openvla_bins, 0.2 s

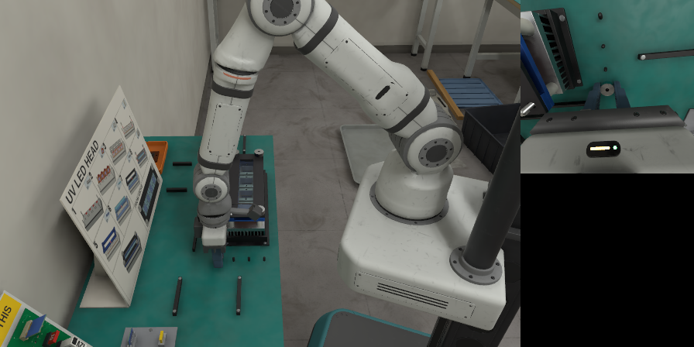R -95 191 1040, 1 79 61, 1 61 -79, 24. Base. Camera 1600, -1 -79 -61

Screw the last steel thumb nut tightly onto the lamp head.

128 127 127 128 128 128 0 128 128 128
